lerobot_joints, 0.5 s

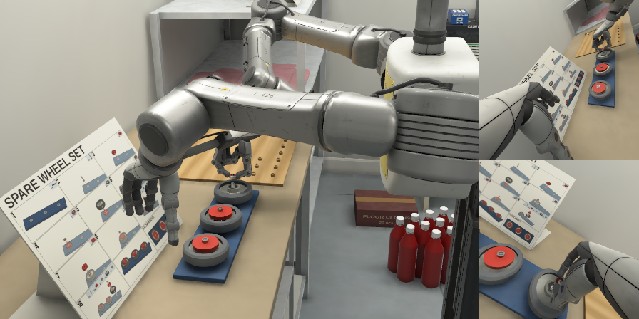R joints 93 46 -88 129 -131 79 -67, 489 -40 82, 5 12 -99, 100 -1 5, 6, tips 17 35 122, 19 66 123, 7 48 72, -11 45 64. L joints 63 111 -58 121 123 -51 -23, 501 443 231, 0 0 -100, -71 70 0, 104, tips 9 10 133, 25 -112 135, 6 -113 135, -11 -113 131. Torso joints 657. Base. Camera 186 1227 708, 20 -89 -41, -98 -20 -4
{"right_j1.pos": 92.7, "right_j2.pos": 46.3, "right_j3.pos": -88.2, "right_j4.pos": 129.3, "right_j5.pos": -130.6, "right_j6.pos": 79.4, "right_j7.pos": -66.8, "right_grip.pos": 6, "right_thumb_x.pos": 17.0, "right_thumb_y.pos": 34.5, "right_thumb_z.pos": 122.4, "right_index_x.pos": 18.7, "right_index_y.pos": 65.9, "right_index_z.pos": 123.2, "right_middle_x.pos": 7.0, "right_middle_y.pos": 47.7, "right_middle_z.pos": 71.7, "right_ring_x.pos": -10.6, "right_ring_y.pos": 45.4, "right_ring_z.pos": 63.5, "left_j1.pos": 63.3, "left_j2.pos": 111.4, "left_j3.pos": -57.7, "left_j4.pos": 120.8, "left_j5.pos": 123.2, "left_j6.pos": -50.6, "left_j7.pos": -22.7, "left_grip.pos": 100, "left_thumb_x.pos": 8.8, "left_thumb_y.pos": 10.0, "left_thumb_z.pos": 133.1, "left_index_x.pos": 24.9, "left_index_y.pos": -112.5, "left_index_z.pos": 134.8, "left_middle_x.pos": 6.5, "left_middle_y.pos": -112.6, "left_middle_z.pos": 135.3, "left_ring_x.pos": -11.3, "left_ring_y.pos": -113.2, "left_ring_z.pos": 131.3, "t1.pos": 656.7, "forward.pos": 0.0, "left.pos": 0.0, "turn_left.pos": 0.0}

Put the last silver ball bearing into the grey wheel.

{"right_j1.pos": 93.8, "right_j2.pos": 42.8, "right_j3.pos": -89.5, "right_j4.pos": 125.2, "right_j5.pos": -126.4, "right_j6.pos": 81.1, "right_j7.pos": -70.3, "right_grip.pos": 0, "right_thumb_x.pos": 17.0, "right_thumb_y.pos": 38.2, "right_thumb_z.pos": 121.2, "right_index_x.pos": 19.3, "right_index_y.pos": 62.2, "right_index_z.pos": 121.6, "right_middle_x.pos": 7.0, "right_middle_y.pos": 47.7, "right_middle_z.pos": 71.6, "right_ring_x.pos": -10.6, "right_ring_y.pos": 45.5, "right_ring_z.pos": 63.4, "left_j1.pos": 63.3, "left_j2.pos": 111.4, "left_j3.pos": -57.7, "left_j4.pos": 120.9, "left_j5.pos": 123.2, "left_j6.pos": -50.6, "left_j7.pos": -22.6, "left_grip.pos": 100, "left_thumb_x.pos": 8.8, "left_thumb_y.pos": 10.0, "left_thumb_z.pos": 133.1, "left_index_x.pos": 24.9, "left_index_y.pos": -112.5, "left_index_z.pos": 134.8, "left_middle_x.pos": 6.5, "left_middle_y.pos": -112.6, "left_middle_z.pos": 135.3, "left_ring_x.pos": -11.3, "left_ring_y.pos": -113.2, "left_ring_z.pos": 131.3, "t1.pos": 656.7, "forward.pos": 0.0, "left.pos": -0.2, "turn_left.pos": 0.0}
